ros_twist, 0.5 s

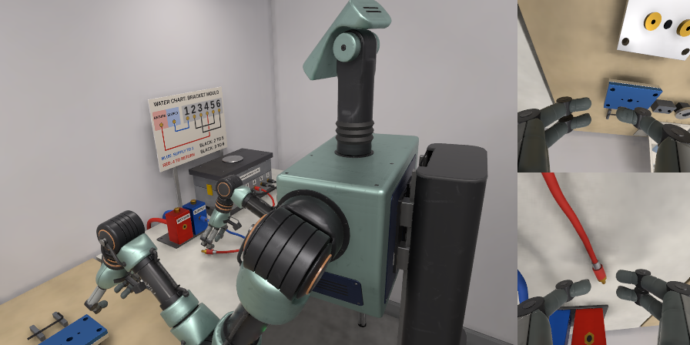R 609 -210 48, 33 14 -94, -11 99 11, 31, tips 0 -25 129, 12 23 131, -12 23 130. L 562 222 144, 43 -1 -90, 1 100 -1, 30, tips 0 24 129, 12 -23 130, -12 -23 130. Base. Camera -122 605 689, 51 -80 -34, -85 -52 -6

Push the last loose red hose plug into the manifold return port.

right_twist: {linear: {x: 0.023, y: -0.004, z: -0.028}, angular: {x: 0.00, y: -0.01, z: 0.52}}
right_gripper: {position: 0.031}
right_thumb: {thumb_x: 0.000, thumb_y: 0.000, thumb_z: 0.000}
right_index: {index_x: 0.000, index_y: 0.000, index_z: 0.000}
right_middle: {middle_x: 0.000, middle_y: 0.000, middle_z: 0.000}
left_twist: {linear: {x: 0.000, y: 0.000, z: 0.000}, angular: {x: 0.00, y: 0.00, z: 0.00}}
left_gripper: {position: 0.031}
left_thumb: {thumb_x: 0.000, thumb_y: 0.000, thumb_z: 0.000}
left_index: {index_x: 0.000, index_y: 0.000, index_z: 0.000}
left_middle: {middle_x: 0.000, middle_y: 0.000, middle_z: 0.000}
cmd_vel: {linear: {x: 0.000, y: 0.000}, angular: {z: 0.000}}
